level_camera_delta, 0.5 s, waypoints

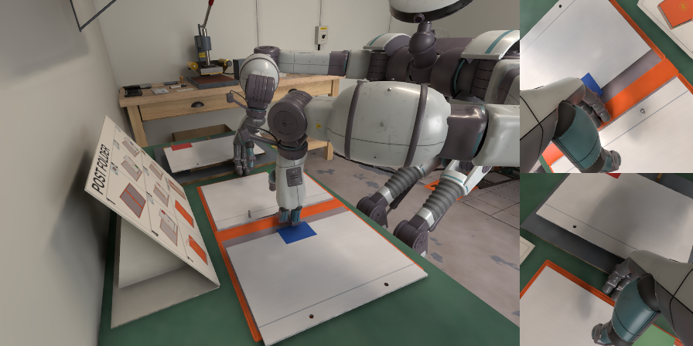R -63 390 796, 5 80 -60, -42 56 72, 57, tips 21 18 153, 30 98 155, 6 92 153. L 29 390 589, -17 73 66, -24 -68 69, 54, tips 22 -18 153, 30 -94 154, 6 -92 153. Base. Camera 434, -2 46 89, 100 5 0

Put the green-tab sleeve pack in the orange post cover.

R503455490500500500504t500500500i500499500m500507501 L506460486501500500513t500500500i500496500m500481502 B500500500
